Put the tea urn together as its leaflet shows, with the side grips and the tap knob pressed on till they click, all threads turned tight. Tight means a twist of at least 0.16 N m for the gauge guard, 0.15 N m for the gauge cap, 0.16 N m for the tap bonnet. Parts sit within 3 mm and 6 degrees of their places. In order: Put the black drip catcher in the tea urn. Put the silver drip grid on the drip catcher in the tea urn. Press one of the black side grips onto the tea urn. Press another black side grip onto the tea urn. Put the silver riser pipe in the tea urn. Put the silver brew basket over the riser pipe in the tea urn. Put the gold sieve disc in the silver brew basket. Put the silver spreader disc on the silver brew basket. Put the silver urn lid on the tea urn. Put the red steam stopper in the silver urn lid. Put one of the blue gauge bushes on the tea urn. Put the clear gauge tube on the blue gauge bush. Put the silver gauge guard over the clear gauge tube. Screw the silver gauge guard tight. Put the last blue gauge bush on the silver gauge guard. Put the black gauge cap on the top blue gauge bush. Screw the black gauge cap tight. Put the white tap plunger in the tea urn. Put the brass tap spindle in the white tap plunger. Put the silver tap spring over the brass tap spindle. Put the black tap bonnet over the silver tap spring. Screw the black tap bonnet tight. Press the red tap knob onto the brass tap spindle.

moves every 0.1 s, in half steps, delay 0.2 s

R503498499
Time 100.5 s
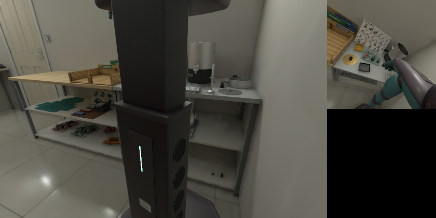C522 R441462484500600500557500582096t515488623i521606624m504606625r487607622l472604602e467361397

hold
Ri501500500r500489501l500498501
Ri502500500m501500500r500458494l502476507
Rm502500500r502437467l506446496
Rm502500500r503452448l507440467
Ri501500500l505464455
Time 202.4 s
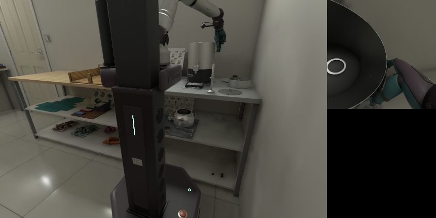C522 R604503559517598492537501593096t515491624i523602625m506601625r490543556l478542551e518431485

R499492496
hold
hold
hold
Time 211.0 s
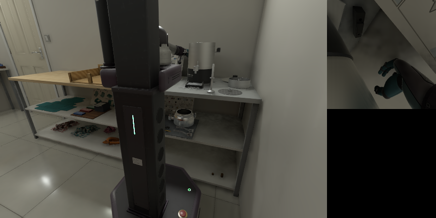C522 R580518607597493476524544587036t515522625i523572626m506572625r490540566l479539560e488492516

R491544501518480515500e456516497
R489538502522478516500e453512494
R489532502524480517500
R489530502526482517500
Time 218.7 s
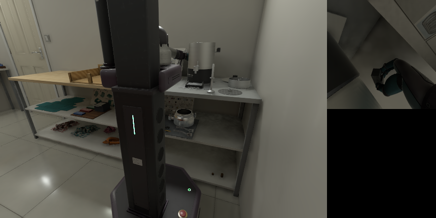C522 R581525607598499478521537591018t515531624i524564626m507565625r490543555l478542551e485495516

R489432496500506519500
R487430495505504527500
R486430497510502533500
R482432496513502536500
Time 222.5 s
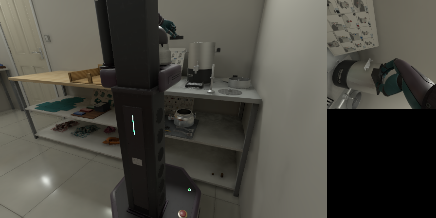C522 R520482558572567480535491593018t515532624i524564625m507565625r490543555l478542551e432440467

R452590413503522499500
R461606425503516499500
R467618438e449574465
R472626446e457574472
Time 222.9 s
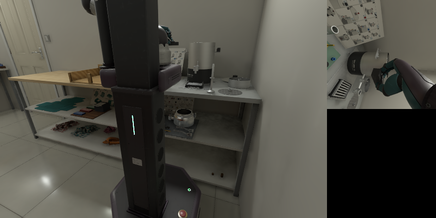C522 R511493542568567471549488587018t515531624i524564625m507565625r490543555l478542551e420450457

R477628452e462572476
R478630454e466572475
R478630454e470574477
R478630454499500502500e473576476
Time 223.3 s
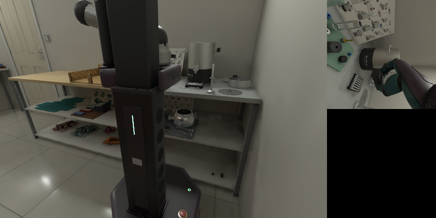C522 R506514533567567469551488585018t515531624i524564625m507565625r490543555l478542551e412462452

R477628456
R477628456
R480622459
R483612464
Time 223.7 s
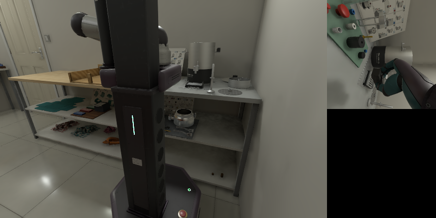C522 R502536526567567469551488585018t515531624i524564625m507565625r490543555l478542551e407474448

R489590477
R494566487
R499538496
hold
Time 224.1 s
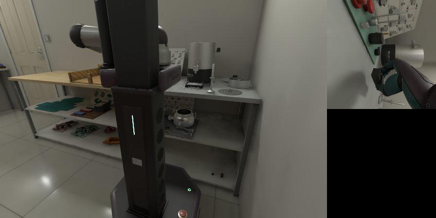C522 R499553521567567469551488585018t516531624i524564625m507565625r490543555l478542551e405486445

hold
R501500498
hold
hold
hold
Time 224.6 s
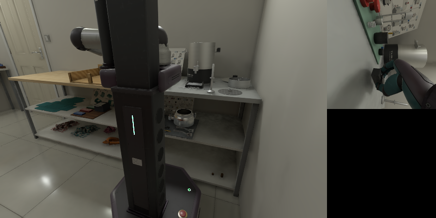C522 R499557521567568469551488585018t515531624i524564625m507565625r490543555l478542551e405489446

hold
hold
R502498501
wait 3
R502512501
R502526501
R503530499
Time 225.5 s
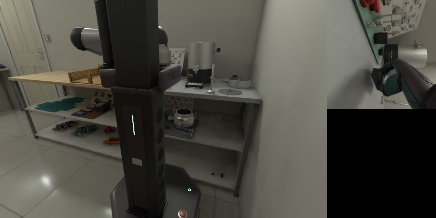C522 R499557521567568469551488585018t515531624i524564625m507565625r490543555l478542551e405489446

R501526498t503526490
R501516498
hold
hold
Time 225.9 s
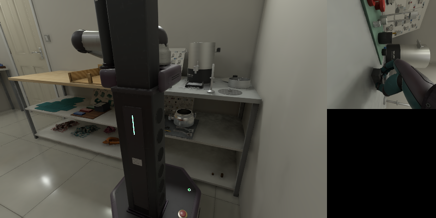C522 R499561521567568469551488585018t515531624i524564625m507565625r490543555l478542551e405492447

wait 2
R503500499t501514496i499492498m500494498
Rt501500500i500499500m500499500
Rt500498500i500502500m500502500
Rt500497500i500504500m500504500
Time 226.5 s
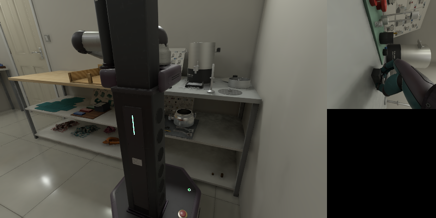C522 R499562521567568469551488585019t515531624i524564625m507565625r490543555l478542551e405492447

Rt500490500i500510500m500511500r500499502l500499501
Rt500487500i500511500m500511500r500496504l501497503
Rt500491500i500507500m500505500r500499505l500499504
Rr500499503l500499503
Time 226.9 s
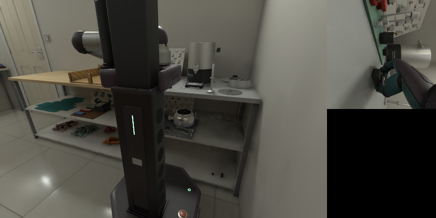C522 R499562521567568469551488585030t515526625i524569626m507571625r490543556l478541551e405492447

Rr500501504
Rr500500504l500500503
R501490498t500501500
R501474498r500500502l501501503
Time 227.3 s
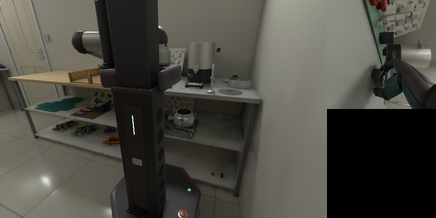C522 R499562521567568469551488585045t515517625i524576626m507576625r490541561l478539555e405492447

R501462498r500500502l501500502
R500456500r500499501
R502464501r500499501l500499501
hold
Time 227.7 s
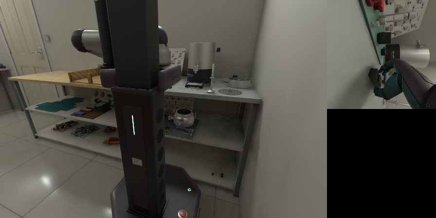C522 R499559521567568469551488585044t515517625i524576626m507576625r490541565l479540559e405490446

R503490499
hold
hold
R501498498
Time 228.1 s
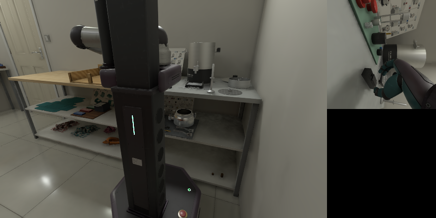C522 R499555522567568469551488585044t515517625i524576626m507576625r490540566l478539560e405487446

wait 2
R503498499502506501500t500489500i500511500m499512500
R502498501503514503500t500477500i500523500m499523500
R504496501504526506500t500474498i499524499m500527500
R506496502506536508500t500482498e511504542
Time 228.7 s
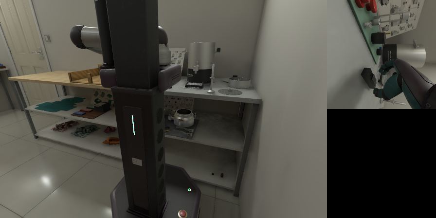C522 R499554521566568469552488584057t515511625i524583626m506583625r490540566l478539560e405487446

R508494503507542509500t500491498i500508498
R508494501507546509500
R508494501507546511500
R508494501507548511500
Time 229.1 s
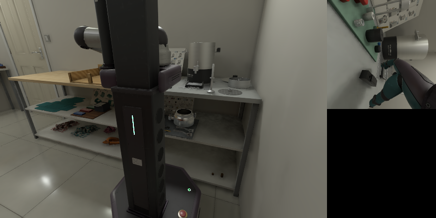C522 R500554522556572459568488572096t515488623i524605624m507606625r490540566l478539560e406487451

R508492501507548511500
R509494499509548510500
R509494499509548510500
R509494499510548508500
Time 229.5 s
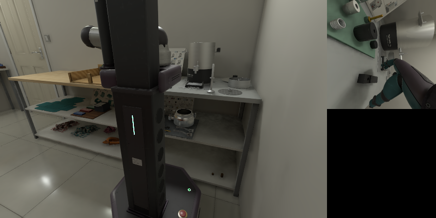C522 R500553521539576449586490551096t515488623i524606624m507606625r490540566l478539560e410486461

R509492499510548508500
R509492499510548508500e527500550
R510492497511548506500e528500548
R510494497511548506500
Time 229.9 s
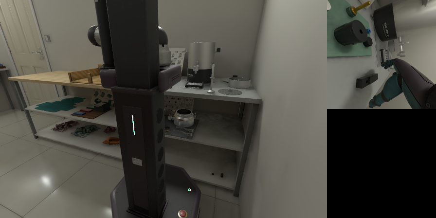C522 R500552521521581445596492525096t515488623i524606624m507606625r490540566l478539560e414484470

R508494496511546504500
R508494496511546504500
R508494496511548504500
R508494494512548502500
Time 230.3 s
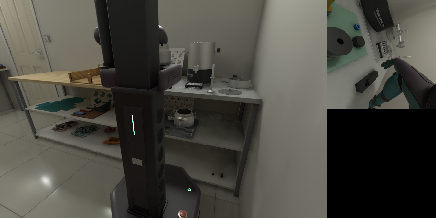C522 R501552521504585447600494498096t515488623i524606624m507606625r490540566l478539560e419484478

R508494494514548503500
R508494494512548502500e527494531
R506496494512546502500e529494531
R506500496510540501500e526500528
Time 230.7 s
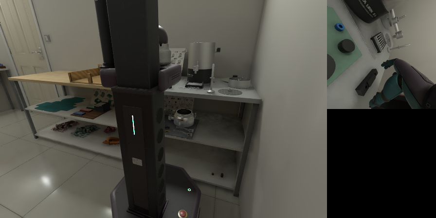C522 R502551521490588454596496471096t515488623i524606624m507606625r490540566l478539560e424482484

R504510495508530503500
R503520497506518502500
R503520497
hold
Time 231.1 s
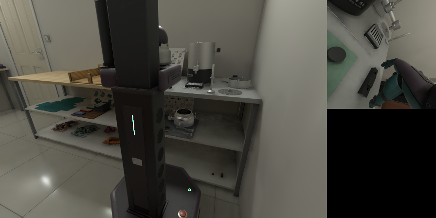C522 R502552521480590462587499451096t515488623i524606624m507606625r490540566l478539560e428481489

hold
hold
hold
hold
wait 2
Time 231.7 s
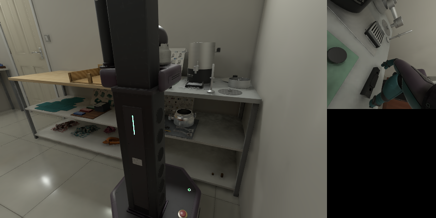C522 R502554521479591463586500449096t515488623i524606624m507606625r490540566l478539560e429482490

R499508497
R499518497
R499532497
R500538500
R500534500
R501526498
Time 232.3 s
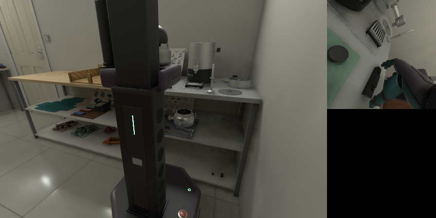C522 R502557521479591463586500449096t515488623i524606624m507606625r490540566l478539560e429483490

R501516498
Re498514499
R501502498
hold
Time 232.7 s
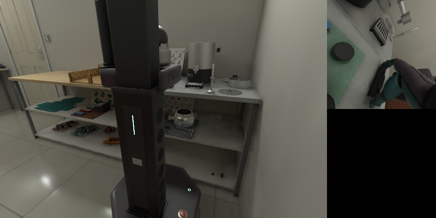C522 R502562521479591463586500449096t515488623i524606624m507606625r490540566l478539560e429486491

hold
Rt500510502i500495502m500495500
hold
Rt500504501m500495500
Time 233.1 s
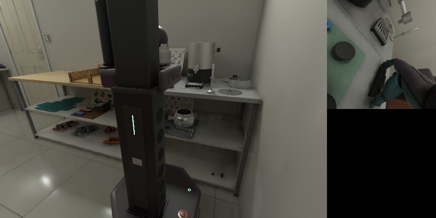C522 R502562521479591463586500449096t515487623i524606624m507606625r490540566l478539560e429487491

Rt500508502i499493502m500498500
Rt500518503i499490503m500494501r500500498l501501498
Rt501528503i499487503m500490501r500500497
Rt501528503i499487503m500489501r500500497l501500497
Rt501526503i499486503m500488501r500500497l500500498
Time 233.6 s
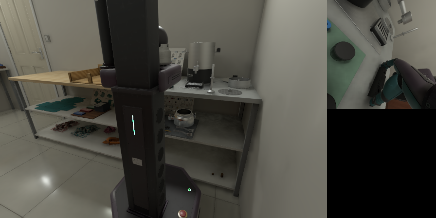C522 R502562521479591463586500449096t515491623i524605625m506603625r490540565l479539559e429487491

Rr500500497l500500498
Rr500500497l500500498
hold
Rr500500497l500501498
hold
Rr500501498l500501498
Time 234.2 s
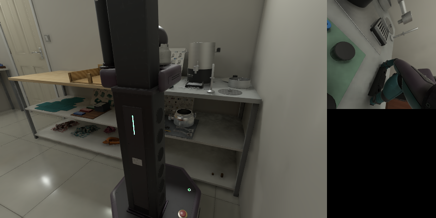C522 R502562521478591464586500449096t515492624i524604625m506603625r490540559l479540554e429487491

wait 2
R501482498i498487503r499501499l500501498
R502460501500496500500
R509432510500486500500
R516412520500474500500r500502499
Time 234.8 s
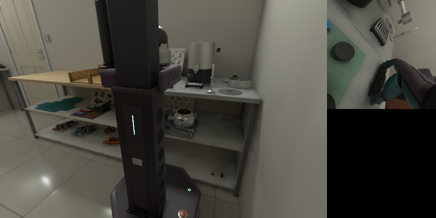C522 R502561521478591463586500449096t515492624i524604625m506603625r490541557l478542551e429487491

R523400531500464500500e493456485
R525396536500456500500
R526396541500454500500
R526398541500452500500
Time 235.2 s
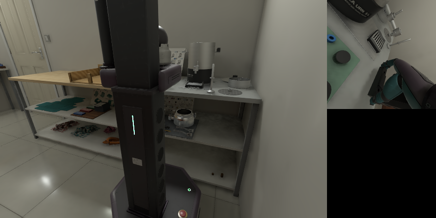C522 R504547525484591461593500462096t515492624i524604625m506603625r490543556l478542550e428480489

R528398542500452500500
R528398542501450498500
R529396540501450498500e503448480
R527396539501452498500e507448481
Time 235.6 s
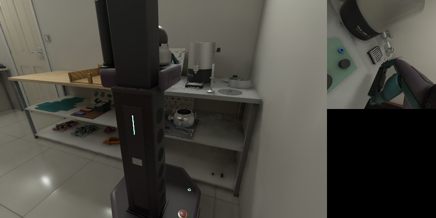C522 R509531532495590458599501489096t515492624i524604625m506603625r490543556l478542550e428471487

R529396540500452500500t500525503m501487501e510444482
R529396540500452500500e515440482
R529398540500452500500
R529404540500452500500
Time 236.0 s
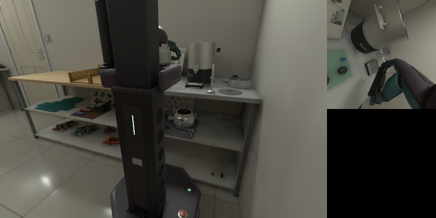C522 R514514539507590458599500516096t515492624i524604625m506603626r490543556l478542550e429462483

R532410543500452500500
R534418548503452499500
R537430551503452499500
R540440554503452499500
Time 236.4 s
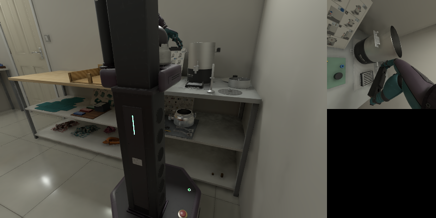C522 R519498547518590461590501543096t515492624i524604625m506603626r490543556l478542550e433451481

R543454559500450500500
R548466563500450500500e555460513
R553482572502452501500
R556498577502452501500
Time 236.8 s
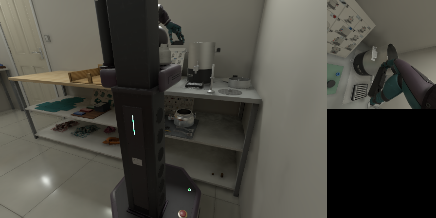C522 R526489557528590467575501566096t515492624i524604625m506603626r490543556l478542550e441442480

R561510581502452501500
R560518582503452499500
R560524578503454499500
R552532569502460501500
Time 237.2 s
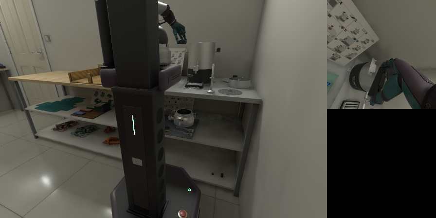C522 R535489570535590476555501584096t515492624i524604625m506603626r490543556l478542550e452437484

R537536547502472501500
R521538524
R507528509t499525502
hold
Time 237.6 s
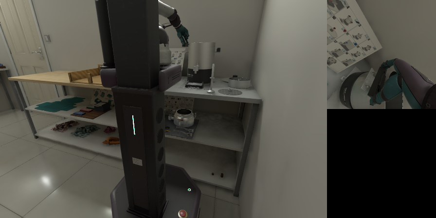C522 R543494581540590484536501593096t515492624i524604625m506603626r490543556l478542550e464436490

hold
R501502496502500501500
hold
hold
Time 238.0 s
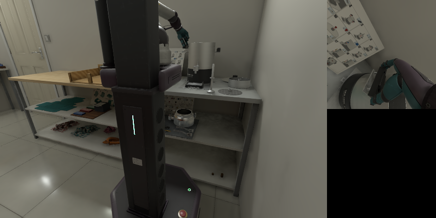C522 R543497582540590485535501594096t514493624i524604625m506603626r490543556l478542550e465436491

hold
R501498498
hold
R501500498499500497500
R499506497498500495500
R499510497498500493500
R499516496t501525503e487516508
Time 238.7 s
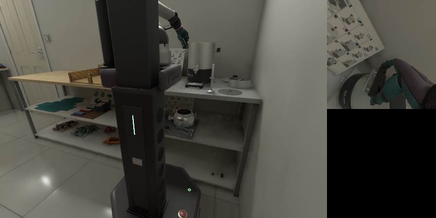C522 R543497582540590485535500594096t514493624i524604625m506603626r490543556l478542550e465436491

R501518496e490514509
R501520496e495512509
R501516498e498508506
R501510498e499506504
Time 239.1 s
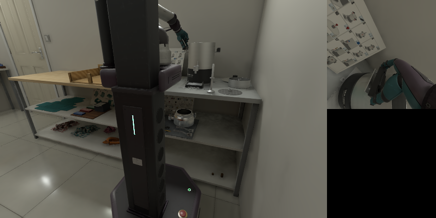C522 R543500582543589484535500594096t514492624i524604625m506603626r490543556l478542550e463438492

Re499504504
hold
hold
hold
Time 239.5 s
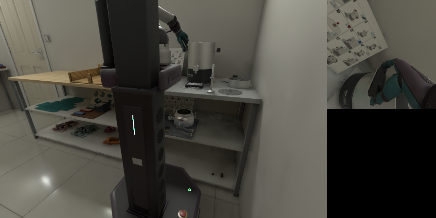C522 R543502582543589484535500594096t514492624i524604625m506603626r490543556l478542550e463439493

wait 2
R501506498t503538502i498481504m500482500l500500501
R501512498t503547499i498477504m500477499
R501516496t503547499
R501516498t503547499i498477504
R501518498m501477500
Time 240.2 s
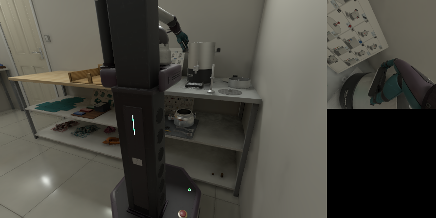C522 R543503582543589484535500594095t514493624i524604625m506603626r490543556l478542551e463439493

R503522499
R503522497
hold
Rt505548499i499476504m501478500l501500500
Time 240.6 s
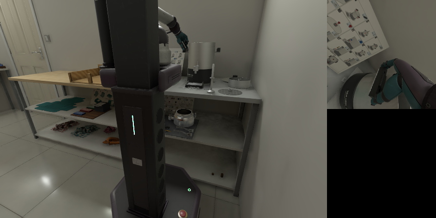C522 R543504582543589485535499594096t512492624i523604625m505603626r490543556l478542551e463440493

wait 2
R503512499
R503504499
R503498499
R503494499
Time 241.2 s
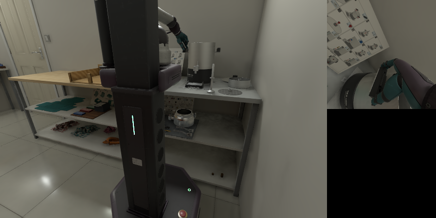C522 R543504582543589485535499594095t511493624i523604625m505603626r490543556l478542551e462440493

R503490499
R503488499
Rt502548499
hold
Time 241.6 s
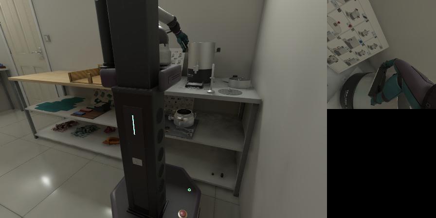C522 R543503582543589484535500594095t513493624i525603625m506603626r490543556l478542551e463439493

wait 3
Rt500524503i499488503m500489501
Rt500499500i500499500m500499500
Rt500498500i500502500m500502500
Rt500498499i500503499
hold
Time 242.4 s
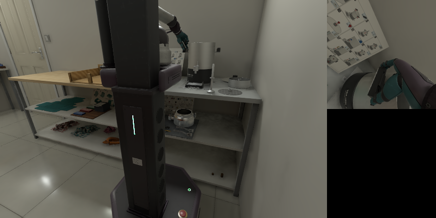C522 R543503582542589484535500594096t514491624i525604625m506603626r490543556l478542551e463439493

hold
Rt500499500
Rt500498500i499500500r500499502l500499501
Rt501499500m500501500r500500504l500500503
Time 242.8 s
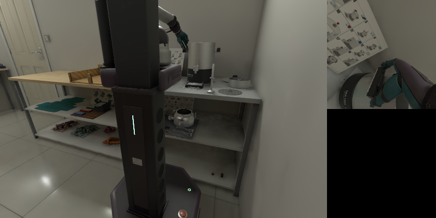C522 R543502582543589484535500594096t514489623i525606624m506605626r490543556l478542551e463439493

Rr500499504l500499504
Rm500501499r500497504
Rr500497504l501497504
Rr500499505l501498503
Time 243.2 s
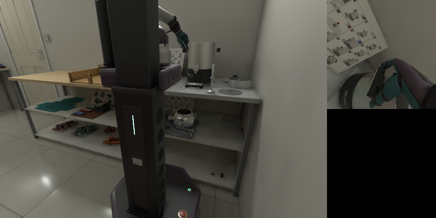C522 R543502582543589484535500594096t515488623i524606624m506606626r490542560l478541555e463439493

Rl501499503
Rr500500502
Ri499499500r500500501l500500501
Rl500500501
hold
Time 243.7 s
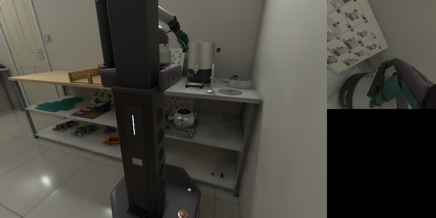C522 R543502582543589484535500594096t515488623i524606624m506606625r490540565l479539559e463439493

hold
Ri500502499
hold
hold
Ri500503499
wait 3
